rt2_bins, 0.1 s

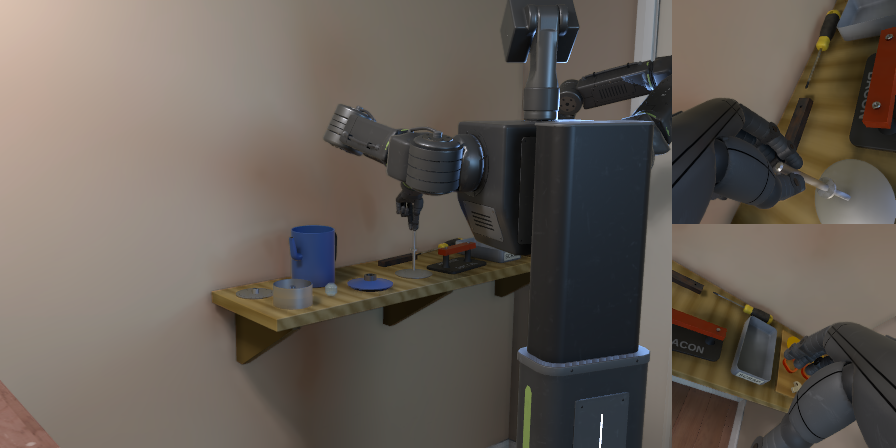R 482 -300 292, 0 0 -100, 100 0 0, 81, tips 13 -10 103, 18 89 104, 3 90 105, -11 90 102, -24 88 86. L 613 -11 133, 0 0 -100, -96 28 0, 1, tips 13 -31 105, 20 -47 105, 5 -44 105, -8 -34 55, -18 -33 50. Base. Camera -1156 837 490, 93 -33 -18, -34 -94 0

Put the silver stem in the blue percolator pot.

0 128 128 128 128 128 128 0 128 128 128 128 128 128 128 128 128 128 128 128 128 128 128 128 129 130 128 128 128 254 128 128 128 128 128 128 128 128 128 128 128 128 128 128 128 128 128 128
